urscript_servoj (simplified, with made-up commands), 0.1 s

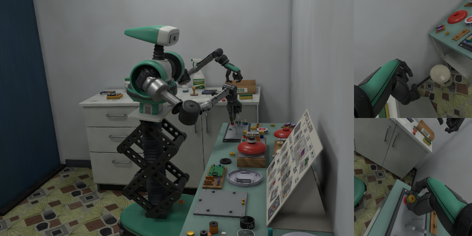R joints 63 27 -65 100 73 -67 -21, 443 55 48, 0 -1 -100, 11 99 -1, 22, tips 15 31 125, 24 67 126, 7 68 125, -9 40 62, -21 39 56. L joints 2 65 27 127 68 -86 19, 432 363 193, 0 0 -100, -100 9 0, 12, tips 18 -28 106, 18 -66 108, 6 -43 74, -10 -40 66, -22 -39 59. Torso joints 237. Base. Camera 647 -1959 648, -25 93 -28, 97 24 -7
right: servoj([1.1028, 0.4661, -1.1394, 1.7532, 1.2807, -1.1761, -0.3699])
right: rq_move(197)
right: set_thumb([0.015, 0.031, 0.125])
right: set_index([0.024, 0.067, 0.126])
right: set_middle([0.007, 0.068, 0.125])
right: set_ring([-0.009, 0.040, 0.062])
right: set_little([-0.021, 0.039, 0.056])
left: servoj([0.0365, 1.1352, 0.4761, 2.2209, 1.1794, -1.5038, 0.3286])
left: rq_move(224)
left: set_thumb([0.018, -0.028, 0.106])
left: set_index([0.018, -0.066, 0.108])
left: set_middle([0.006, -0.043, 0.074])
left: set_ring([-0.010, -0.040, 0.066])
left: set_little([-0.022, -0.039, 0.059])
set_torso([0.237])
set_base([0.000, 0.000, 0.0000])

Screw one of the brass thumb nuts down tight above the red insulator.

right: servoj([1.1780, 0.3289, -1.1391, 1.4743, 1.5932, -1.3951, -1.0210])
right: rq_move(210)
right: set_thumb([0.015, 0.034, 0.125])
right: set_index([0.024, 0.066, 0.126])
right: set_middle([0.007, 0.064, 0.125])
right: set_ring([-0.010, 0.040, 0.066])
right: set_little([-0.021, 0.039, 0.060])
left: servoj([0.0352, 1.1338, 0.4782, 2.2208, 1.1797, -1.5045, 0.3272])
left: rq_move(223)
left: set_index([0.017, -0.066, 0.107])
left: set_little([-0.021, -0.039, 0.059])
set_base([0.000, 0.000, 0.0002])
